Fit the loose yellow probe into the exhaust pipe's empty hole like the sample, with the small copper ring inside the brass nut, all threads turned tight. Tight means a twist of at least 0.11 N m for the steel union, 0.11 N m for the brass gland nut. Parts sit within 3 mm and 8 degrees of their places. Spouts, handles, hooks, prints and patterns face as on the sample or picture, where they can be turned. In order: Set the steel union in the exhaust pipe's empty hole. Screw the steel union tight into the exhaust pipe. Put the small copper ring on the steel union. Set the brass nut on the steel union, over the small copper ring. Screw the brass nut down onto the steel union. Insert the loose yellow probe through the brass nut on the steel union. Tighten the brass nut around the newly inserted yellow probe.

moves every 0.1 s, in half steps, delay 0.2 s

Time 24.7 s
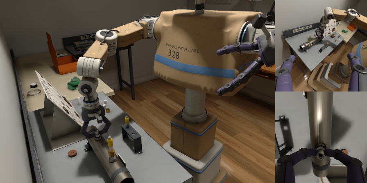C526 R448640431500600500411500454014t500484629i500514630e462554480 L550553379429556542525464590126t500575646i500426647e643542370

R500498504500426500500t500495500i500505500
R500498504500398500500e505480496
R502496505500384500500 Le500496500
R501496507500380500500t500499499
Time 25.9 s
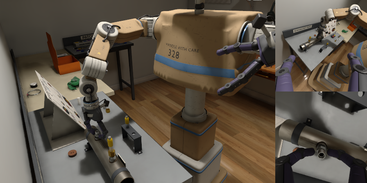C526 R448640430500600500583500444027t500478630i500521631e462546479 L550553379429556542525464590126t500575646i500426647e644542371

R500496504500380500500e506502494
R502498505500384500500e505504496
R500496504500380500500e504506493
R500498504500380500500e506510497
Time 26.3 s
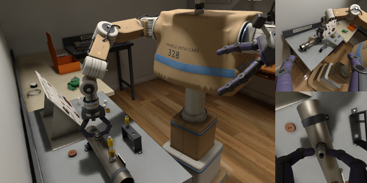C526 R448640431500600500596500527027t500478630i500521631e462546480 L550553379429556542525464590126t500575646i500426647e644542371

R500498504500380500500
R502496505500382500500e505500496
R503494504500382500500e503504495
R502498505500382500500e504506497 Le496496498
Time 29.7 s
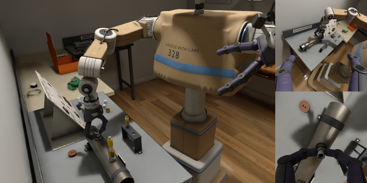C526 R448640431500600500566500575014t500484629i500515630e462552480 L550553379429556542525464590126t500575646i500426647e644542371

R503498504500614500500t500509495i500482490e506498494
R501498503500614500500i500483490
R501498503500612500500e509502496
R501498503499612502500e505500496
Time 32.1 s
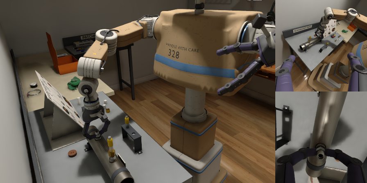C526 R448641430500600500427500432016t500482630i500515630e463553479 L550553379429556543525464590126t500575646i500426647e644542371

R501498507500392500500t500496500i500505500
R500496504498388499500t500499500
R502498505500388500500t500501500
R502496505500388500500
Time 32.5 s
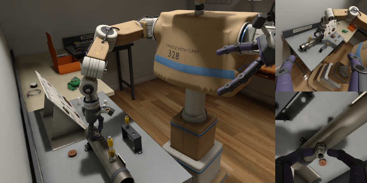C526 R448640431500600500489500401028t500477630i500521630e462550480 L550553379429556542525464590126t500575646i500426647e643542370

R503498504500392500500e507494492
R501498503500392500500e507502492
R502498505500392500500e505504496
R502498505500390500500e504508497
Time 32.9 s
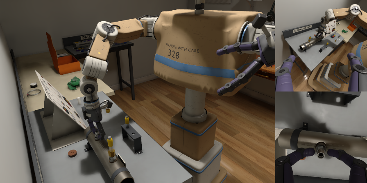C526 R448640430500600500566500424027t500478630i500521630e462546480 L550553379429556542525464590126t500575646i500426647e644542371

R500496504500390500500
R500498504500388500500e509500496
R500496504500388500500e506504494
R503498504500388500500e504510493
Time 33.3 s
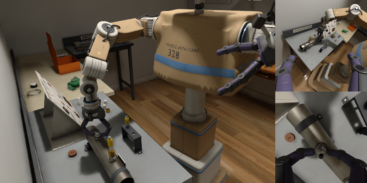C526 R448640431500600500600500496027t500478630i500521630e462546480 L550553379429556542525464590126t500575646i500426647e644542371

R502498505500388500500
R500498504500390500500e506504494
R500496504500390500500e503506495
R502498505500390500500e505506496
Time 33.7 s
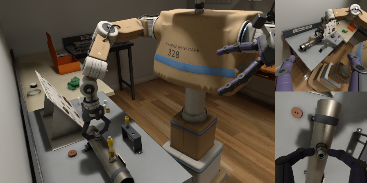C526 R448641431500600500571500571027t500478630i500521630e462546480 L550553379429556542525464590126t500575646i500426647e644541371

R502496505500388500500e503504495
R503498504500388500500
R500498504500388500500e503504495
R501496503498388499500e502506496
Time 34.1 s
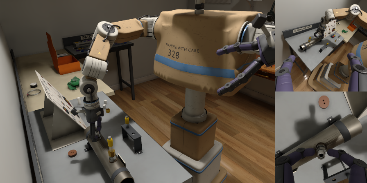C526 R448641431500600500497500600027t500478630i500521630e462546480 L550553379429556542525464590126t500575646i500426647e644542371

R500498504498390499500e501506498
R502498505500392500500
R502500505500390500500e508494493
R501496503500396500500
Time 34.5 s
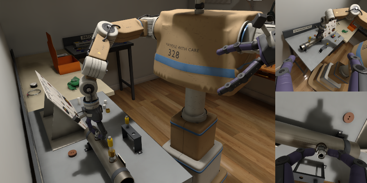C526 R448641431500600500425500566027t500478630i500521630e462546480 L550553379429556542525464590126t500575646i500426647e644541371

R500496504500436500500
hold
hold
R500498504498500499500
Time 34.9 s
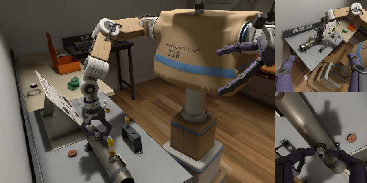C526 R448640431500600500401500512027t500478630i500521630e463544479 L550553379429556542525464590126t500575646i500426647e644542371

hold
hold
R503496504499504502500t500505500i500495500
R503496504499512502500
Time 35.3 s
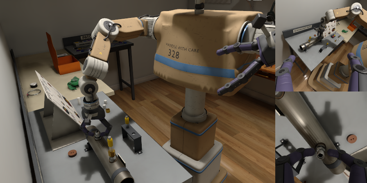C526 R448641431500600500401500511027t500478630i500521630e463543479 L550553379429556542525464590126t500575646i500426647e644542371

R502498505500528500500
R500498504500546500500t500503500i500495500
R501498503500576500500t500497500i500495500
R500498504500604500500t500504497i500490495
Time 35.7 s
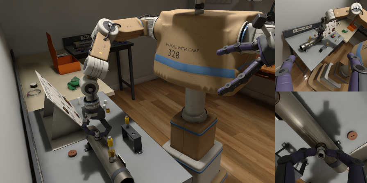C526 R448640431500600500403500526018t500483630i500517630e463544480 L550553379429556542525464590126t500575646i500426647e644542371

R502498505500618500500t500511492i500481487
R503498506500618500500t500517489i500476482
R504498505500618500500t500515491i500478484
R503496504500620500500t500516492i500476485
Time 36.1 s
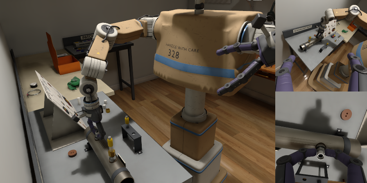C526 R448641431500600500439500579015t500483629i500515630e462548480 L549553379429556542525464590126t500575646i500426647e644542371

R503496504498618499500t500515492i500477485
R503498504499618502500t500514493i500478486e506510497
R503498504500618500500t500512493i500479486e508502493
R504498502500620500500t500511494i500480488e508500493
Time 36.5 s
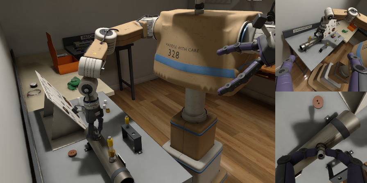C526 R448640431500600500533500595015t500484629i500515631e462552480 L550553379429556542525464590126t500575646i500426647e644542371

R504498502499616502500i500481488
R504498502499620502500t500510495i500482489e507504495
R502498501498620499500
R502498501498620499500i500483490e507502495
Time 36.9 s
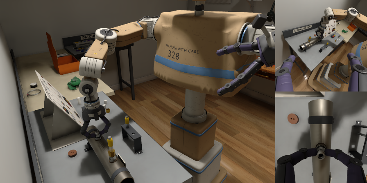C526 R448640431500600500589500546015t500484629i500515631e462553480 L550553379429556542525464590126t500575646i500426647e643542370

R501498503500620500500t500509495e507496495
R501498503500618500500
R501498503500618500500e507502495
R501498503500618500500e508496493
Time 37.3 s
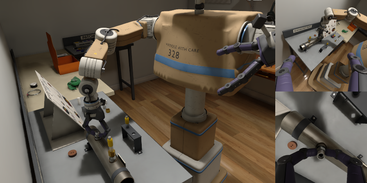C526 R449641431500600500586500450014t500484629i500515630e462552480 L550553379429556542525464590126t500575646i500426647e644542371

R501498503499618502500
R501498503499618502500i500484491e506502494
R500498504498620499500t500509495i500485491
R500498504498618499500e502502496
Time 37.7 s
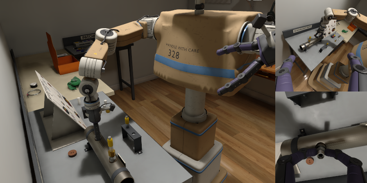C526 R448641431500600500516500401014t500484630i500514630e462553480 L550553379429556542525464590126t500575646i500426647e643542371

R500498504500618500500
R500498504500612500500e508506493
R502498505500570500500
R502498505500526500500
